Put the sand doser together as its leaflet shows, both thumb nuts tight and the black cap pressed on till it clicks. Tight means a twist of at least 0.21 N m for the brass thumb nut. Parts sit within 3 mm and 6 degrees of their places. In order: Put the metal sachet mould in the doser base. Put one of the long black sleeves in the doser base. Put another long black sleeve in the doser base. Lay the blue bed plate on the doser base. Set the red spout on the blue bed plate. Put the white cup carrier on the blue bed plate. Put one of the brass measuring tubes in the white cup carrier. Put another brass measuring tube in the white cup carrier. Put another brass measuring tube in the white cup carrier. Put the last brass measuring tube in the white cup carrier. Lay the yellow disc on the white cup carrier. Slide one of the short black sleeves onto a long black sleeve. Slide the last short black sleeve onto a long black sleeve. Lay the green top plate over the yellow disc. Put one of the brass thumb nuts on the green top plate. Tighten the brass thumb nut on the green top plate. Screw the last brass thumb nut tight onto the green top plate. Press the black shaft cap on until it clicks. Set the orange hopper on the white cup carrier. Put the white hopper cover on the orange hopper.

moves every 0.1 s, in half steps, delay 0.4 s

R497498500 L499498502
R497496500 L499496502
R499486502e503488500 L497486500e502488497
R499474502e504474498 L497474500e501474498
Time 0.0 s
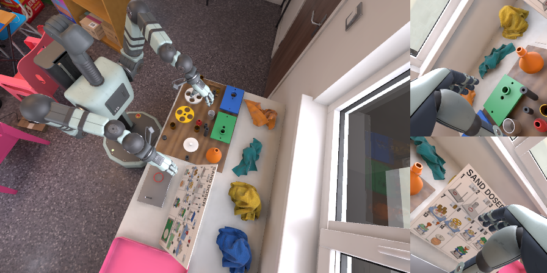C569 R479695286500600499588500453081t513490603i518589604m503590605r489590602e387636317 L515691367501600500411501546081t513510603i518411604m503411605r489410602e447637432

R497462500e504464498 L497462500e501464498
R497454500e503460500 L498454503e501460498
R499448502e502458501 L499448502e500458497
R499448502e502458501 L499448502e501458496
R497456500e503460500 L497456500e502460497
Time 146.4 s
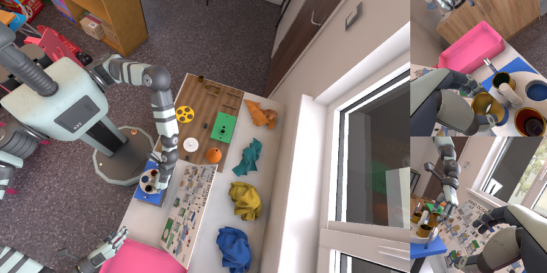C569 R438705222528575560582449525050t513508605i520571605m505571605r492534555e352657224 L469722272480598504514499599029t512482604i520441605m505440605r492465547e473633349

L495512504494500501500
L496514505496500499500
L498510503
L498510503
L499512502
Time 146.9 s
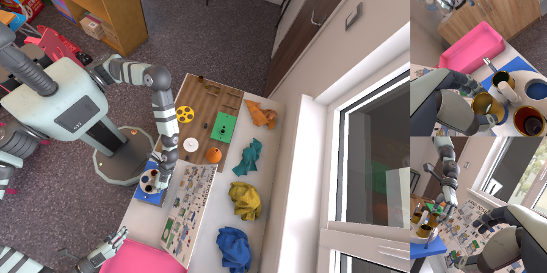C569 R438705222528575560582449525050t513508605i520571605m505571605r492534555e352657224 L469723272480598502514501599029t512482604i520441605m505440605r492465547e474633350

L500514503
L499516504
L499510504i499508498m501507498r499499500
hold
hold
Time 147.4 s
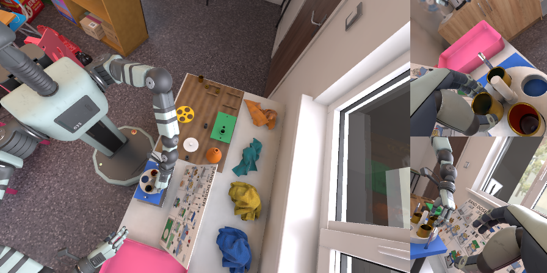C569 R438705222528575560582449525050t513508605i520571605m505571605r492534555e352657224 L469727272480598501514502599029t512482604i520441605m505440605r492465547e475635349

hold
Lt500490498i499506498m500505498
Lt500497500i500502500m500502500
Lt501500500i500499500m500499500
Lt501500500
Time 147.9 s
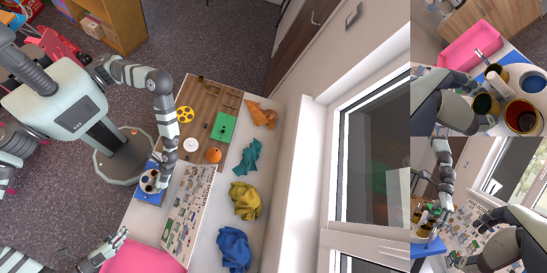C569 R438705222528575560582449525050t513508605i520571605m505571605r492534555e352657224 L469729272480598501514502599029t512482604i520441605m506440605r491464547e475637349

Lt500501500i500499500m500499500
L499500502i500499500m500499500
Lt500503500i500497500m500497500
Lt500507500i500492500m500493500r500501502
Lt501508500i500491500m500492500r500501504
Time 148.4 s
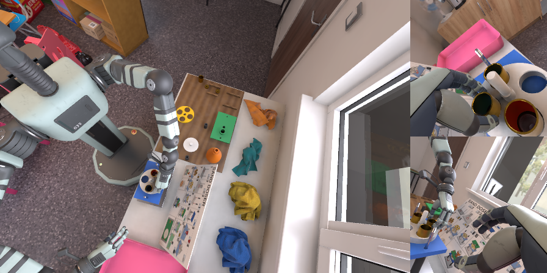C569 R438705222528575560582449525050t513508605i520571605m505571605r492534555e352657224 L469729272480598501514502599032t512484605i520440605m506439605r491464547e475637349

Lt501505500r500501504
Lr501501505
Lr501501504
L500494503r500501503
L500474503r500500502
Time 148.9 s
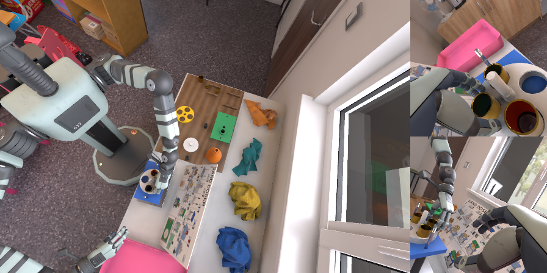C569 R438705222528575560582449525050t513508605i520571605m505571605r492534555e352657224 L469729272480598501514502599047t512491605i520432605m506432606r491465550e475637349

L503456510500498500500r500500501
L515454536503488500500
L529460565504478498500
L539470585505472496500
L544478594506470495500
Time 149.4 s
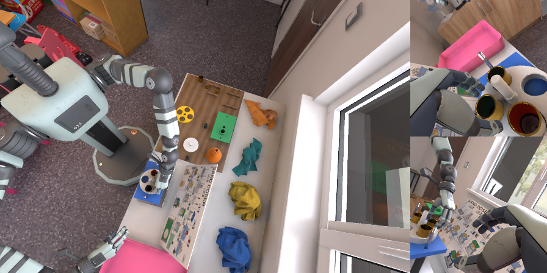C569 R438705222528575560582449525050t513508605i520571605m505571605r492534555e352657224 L469725272480598501514502599050t513492605i520430605m506430605r492466555e475635349

L548482596508468493500e499468574
L546484595509468494500
L545484597508468496500
L545482597506466495500
L545482597508468493500
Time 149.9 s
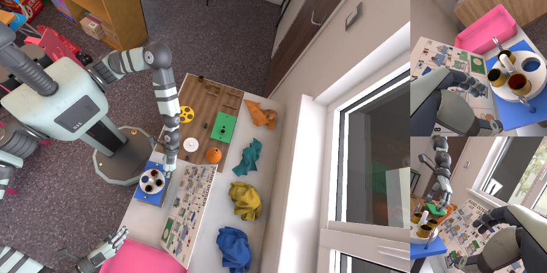C569 R438704222528575560582449525050t513508605i520571605m505571605r492534555e352657224 L478717292483599501490497599050t513492605i520430605m506430605r492466555e474623365

L545484597509468494500
L544486598508466496500
L541490599506468495500
L540494600508468493500
L538496599509466494500
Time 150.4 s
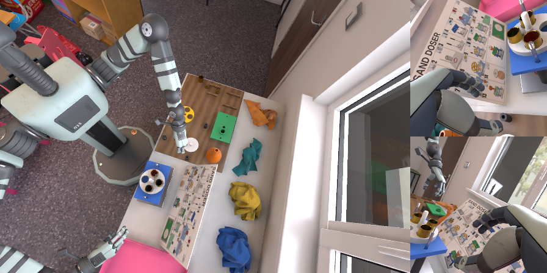C569 R438704222528575560582449525050t513508605i520571605m505571605r492534555e352657224 L491712318487599503460492591050t513492605i520430605m506430605r492466555e470616386

L535500599509466494500
L534504601508466493500e479504547
L531508601506468495500e481502538
L530512603506468495500e479484504
L526516602509468494500e484478481
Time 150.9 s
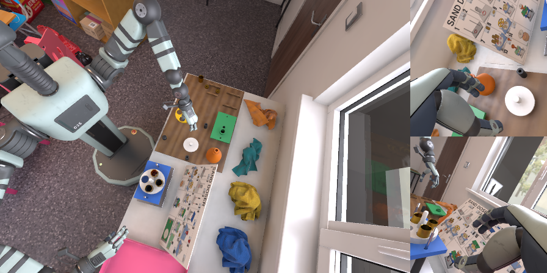C569 R438704222528575560582449525050t513508605i520571605m505571605r492534555e352657224 L501711345490599506432489573050t513492605i520430605m506430605r492466555e463612403

L522518600509466494500e494482475
L521522598508468493500e504488468
L520526600506468495500e514494458
L518530599506470495500e525504454
L515534599506470495500e535514454
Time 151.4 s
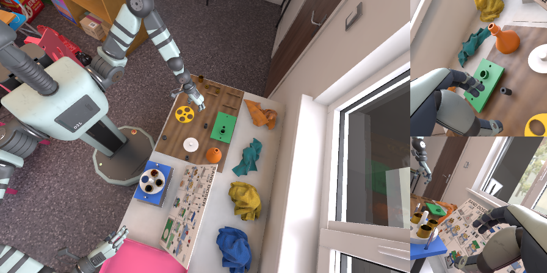C569 R438704222528575560582449525050t513508605i520571605m505571605r492534555e352657224 L509715372492599509413489548050t513492605i520430605m506430605r492466555e457610409

L514536598506468495500e544526458
L512536597506470495500e544534475
L511536598508470493500
L511538598508470493500
L511538598506470495500
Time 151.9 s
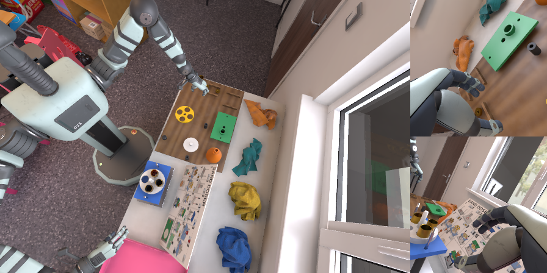C569 R438704222528575560582449525050t513508605i520571605m505571605r492534555e352657224 L514723400493599513402491518050t513492605i520430605m506430605r492466555e462610399

L509536597506470495500
L510536596506470495500
L510538596506470495500
L509536587506472495500
L509536574506476495500
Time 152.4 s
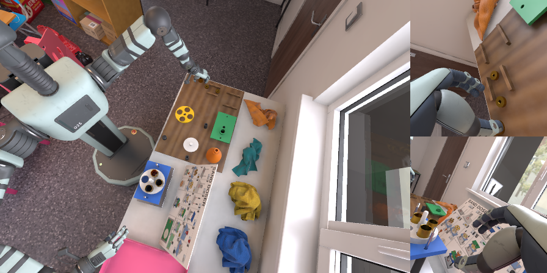C569 R438704222528575560582449525050t513508605i520571605m505571605r492534555e352657224 L518734427493598517401495489050t513492605i520430605m506430605r492466555e471620401

L503536545502486497500
L498534519501494498500
L499520504
hold
hold
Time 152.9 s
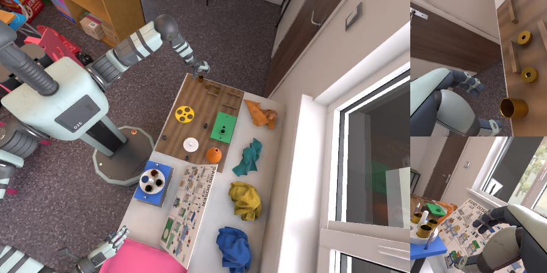C569 R438704222528575560582449525050t513508605i520571605m505571605r492534555e352657224 L521745450492597521407500464050t513492605i520430605m506430605r492466555e476634410

hold
hold
hold
L497498498
hold
hold
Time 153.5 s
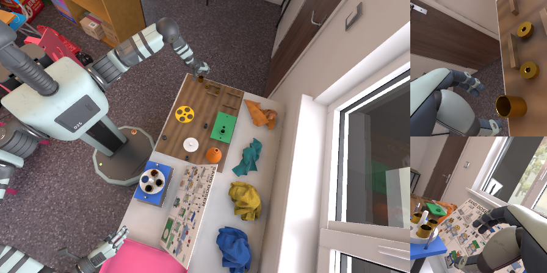C569 R438704222528575560582449525050t513508605i520571605m505571605r492534555e352657224 L521748451492597521407500463050t513492605i520430605m506430605r492466555e477639413

hold
L497516500
L496532502498500499500e502528521
L496536505
L498534503
L497530500
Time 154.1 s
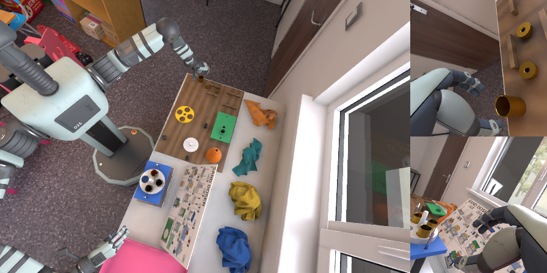C569 R438704222528575560582449525050t513508605i520571605m505571605r492534555e352657224 L521748451492597521407500463050t513492605i520430605m506430605r492466555e477639413

L497522500500498500500
L497512500
hold
hold
hold
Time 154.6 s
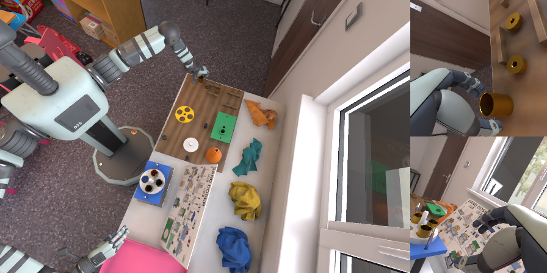C569 R438704222528575560582449525050t513508605i520571605m505571605r492534555e352657224 L520758451492598520407500463050t513492605i520430605m506430605r492466555e478646417

Lt500496500i500503500m499504500
Lt500495500i500505500m499505500
Lt500495500i500505500m500505500
Lt500496500i500505500m500505500
Lt500496500i500505500m500506500
Lt500496500i500505500m500505500
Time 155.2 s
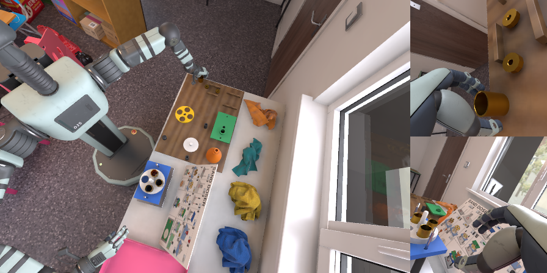C569 R438704222528575560582449525050t513508605i520571605m505571605r492534555e352657224 L520759451492598520408500462046t513491605i520431605m505432606r492466555e478648418

Lt500496500i500505500m500506500
Lt500496500i500506500m500506500
Lt499500500i499500500m500506500
Lt500495499i499502499m500501499
Lt501489498i499504499m500503498r500500498
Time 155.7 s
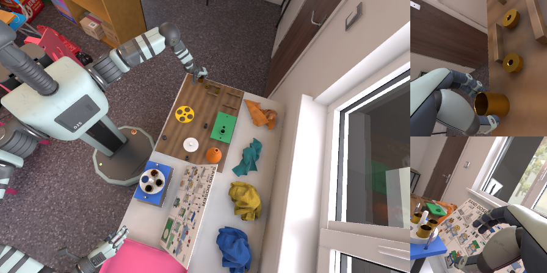C569 R438704222528575560582449525050t513508605i520571605m505571605r492534555e352657224 L520759451492598520408500462032t513484605i520439605m505440606r492466555e478648418

Lt501483496i499507498m500505497
L498486499r500500497
L498462499t501485497i499509498m500507498
L500436497500502500500r500500498
L498412496r500500498
L496398489500504500500
